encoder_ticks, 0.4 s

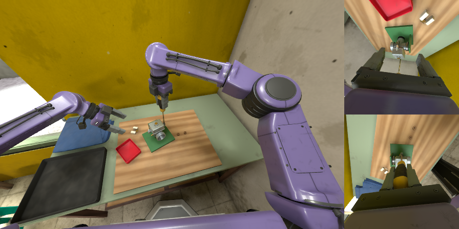R joints 115 8 79 69 -28 -113 -35, 531 16 275, 1 -1 -100, -75 -67 0, 30. L joints 107 73 74 110 -33 -73 -34, 487 213 198, 9 -64 -76, 99 15 0, 85. Torso joints 684. Base. Camera 129 -5 639, 67 -5 -74, -7 -100 0
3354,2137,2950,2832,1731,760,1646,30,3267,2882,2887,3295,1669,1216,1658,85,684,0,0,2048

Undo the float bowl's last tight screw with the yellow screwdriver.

3232,2146,3124,2832,1657,608,1051,0,3266,2882,2886,3295,1669,1217,1657,85,684,0,0,2048
